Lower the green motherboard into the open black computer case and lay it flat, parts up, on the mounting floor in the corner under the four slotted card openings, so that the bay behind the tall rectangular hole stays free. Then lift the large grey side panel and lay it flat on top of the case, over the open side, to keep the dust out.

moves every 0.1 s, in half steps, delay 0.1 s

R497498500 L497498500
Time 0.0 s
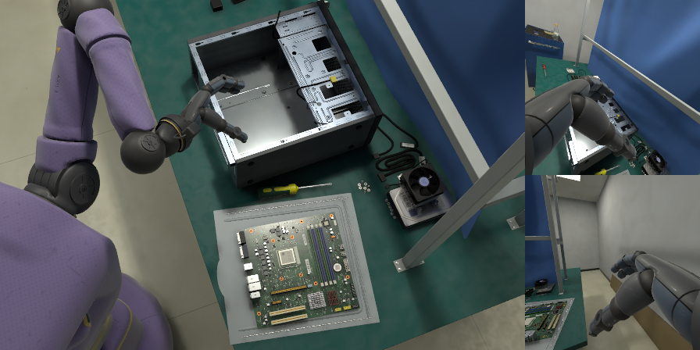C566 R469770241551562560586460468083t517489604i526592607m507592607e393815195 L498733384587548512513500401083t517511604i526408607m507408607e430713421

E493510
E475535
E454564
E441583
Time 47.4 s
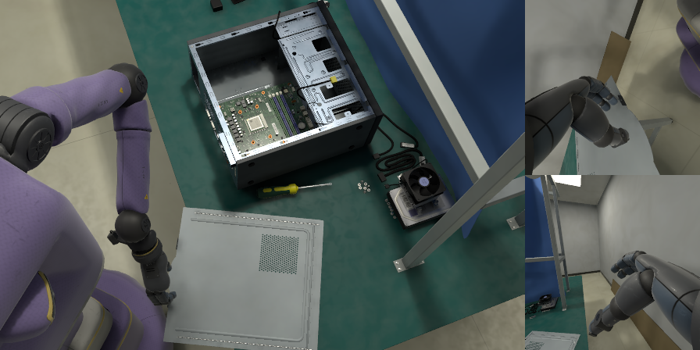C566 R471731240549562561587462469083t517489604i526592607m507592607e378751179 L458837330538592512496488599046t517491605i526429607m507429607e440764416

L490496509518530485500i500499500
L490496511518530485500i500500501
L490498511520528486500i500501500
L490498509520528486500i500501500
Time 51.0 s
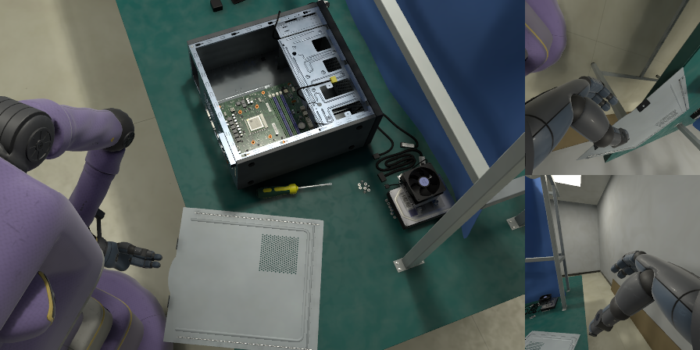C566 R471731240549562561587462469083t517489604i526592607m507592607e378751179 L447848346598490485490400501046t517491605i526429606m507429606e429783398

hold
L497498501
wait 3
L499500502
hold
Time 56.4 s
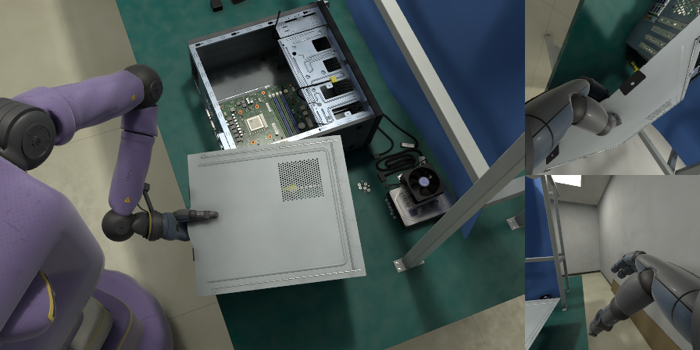C566 R471731240549562561587462469083t517489604i526592607m507592607e378751179 L485807365595472513472404497000t517466605i526455606m507454606e446758417

L497488605500484494500
L493490608500484494500
L492490605500484494500
L487490602500486494500
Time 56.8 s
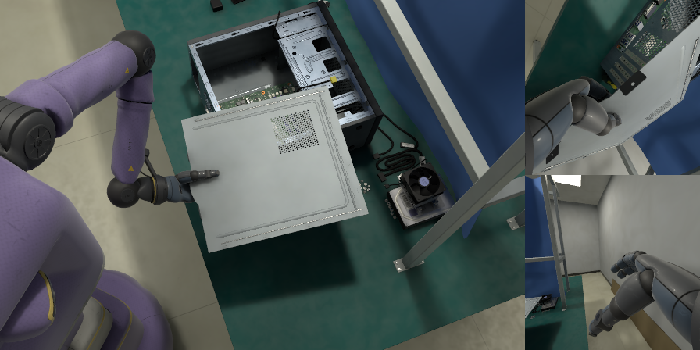C566 R471731240549562561587462469083t517489604i526592607m507592607e378751179 L484805392593473526474404494000t517466605i526454606m507454607e443745426

L483492596501488496500
L479494590501490496500
L474494584501494496500t504470483i500526482m500516491
L472494579501496496500
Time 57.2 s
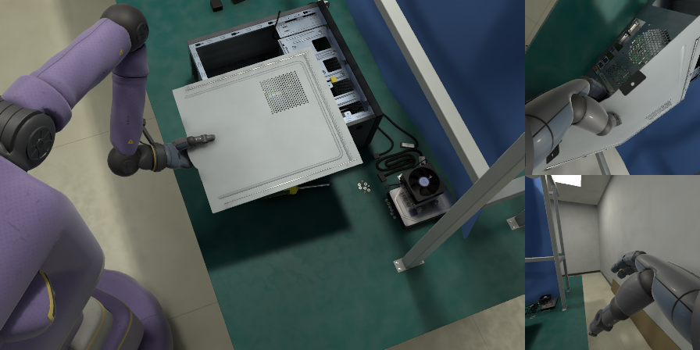C566 R471731240549562561587462469083t517489604i526592607m507592607e378751179 L480805409592475531476403493000t517466605i526455606m507455606e441733431

L470496578501496496500
L468496578
L468496573500496494500
L474494561
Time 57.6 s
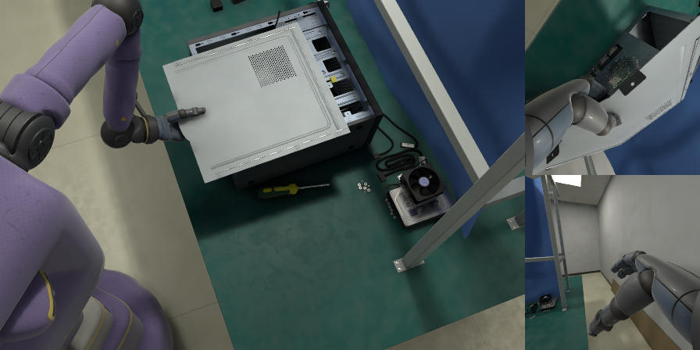C566 R471731240549562561587462469083t517489604i526592607m507592607e378751179 L473806427591476534477403493000t517466605i526455606m507455606e439726434

L481494542502498494500
L490494522
hold
hold
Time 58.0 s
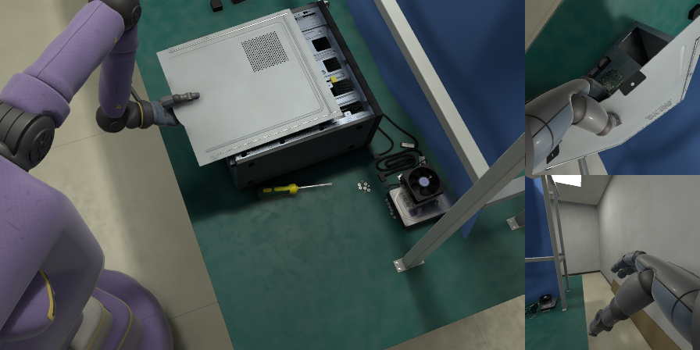C566 R471731240549562561587462469083t517489604i526592607m507592607e378751179 L471806433591476535477403493000t517466605i526455606m507455606e439724434

hold
L498494499503500492500
L498496499
L500502500501500498500
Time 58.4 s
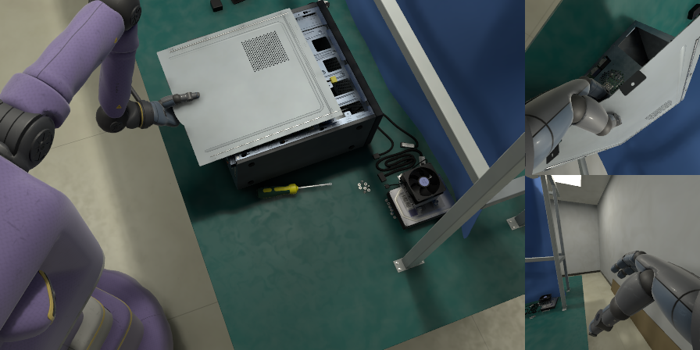C566 R471731240549562561587462469083t517489604i526592607m507592607e378751179 L471806433590475535477403493000t517466605i526455606m507455606e439725434

L502508501498500506500
L504510501497500509500
L504508501495500507500
L500502500497500503500
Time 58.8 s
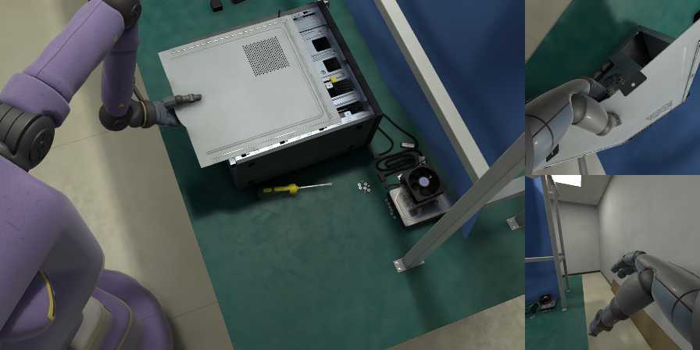C566 R471731240549562561587462469083t517489604i526592607m507592607e378751179 L472809433592485535485401496000t517467605i526455606m507455606e439723434

L498498499
hold
hold
L496498499499500502500t502476488i500519488m500512494
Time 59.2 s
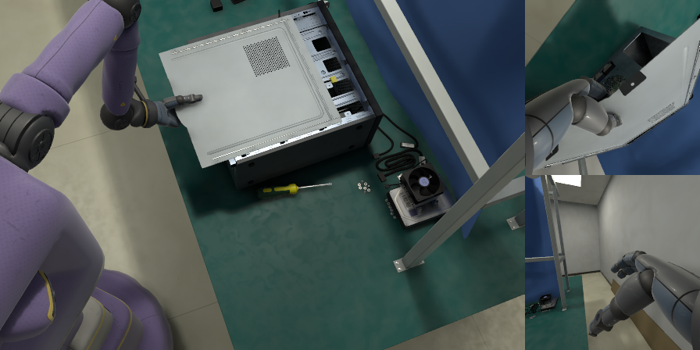C566 R471731240549562561587462469083t517489604i526592607m507592607e378751179 L472810433592486536486401496000t517467605i526456606m507455606e439723434

L498498499t501491497i500507496m500504498
Lt500501500i500499500m500499500
Lt500503500i500497500m500497500
Lt500505500i500495500m500495500
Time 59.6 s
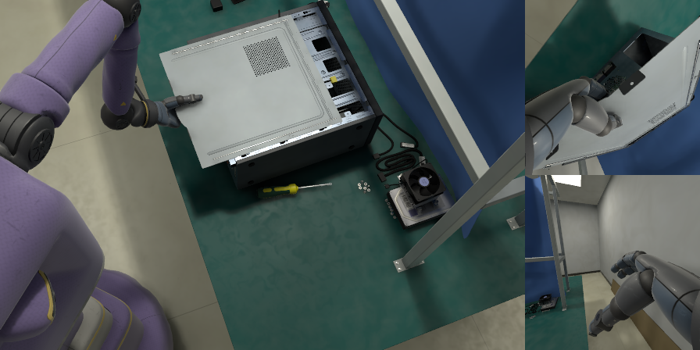C566 R471731240549562561587462469083t517489604i526592607m507592607e378751179 L472810433593487536487401497000t517469605i526453607m507453607e439723434

Lt500516500i500482500m500486500
Lt500513500i500482499m500485499
Lt500508500i500486499m500486499
Li500496500m500495500
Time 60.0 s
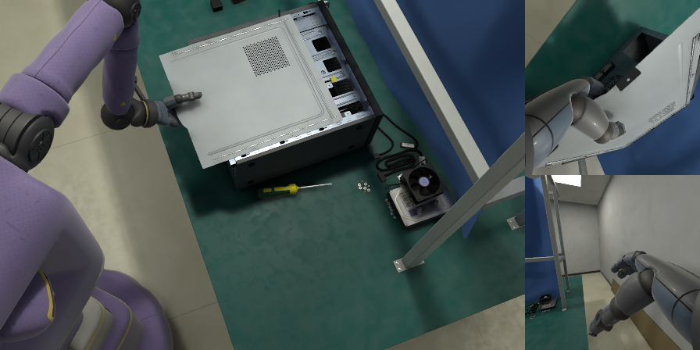C566 R471731240549562561587462469083t517489604i526592607m507592607e378751179 L472810433592487536487401497030t517482605i526437606m507437606e439723434

Lm500500501
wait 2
L494498498i500501500m500501500
L485498495
L472498490
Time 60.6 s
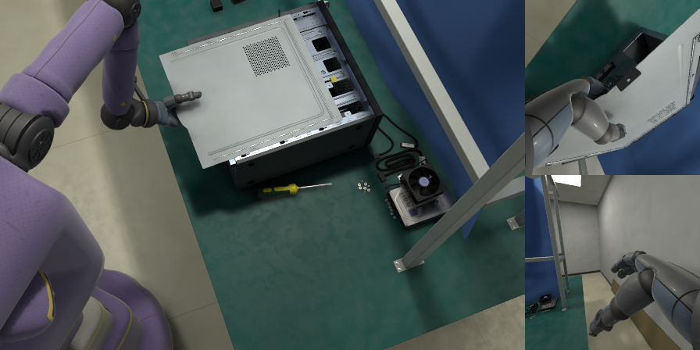C566 R471731240549562561587462469083t517489604i526592607m507592607e378751179 L471810433592487536487401497030t517482605i526437607m507437607e439723434

L457498483
L446498479
L440498477
L440498477
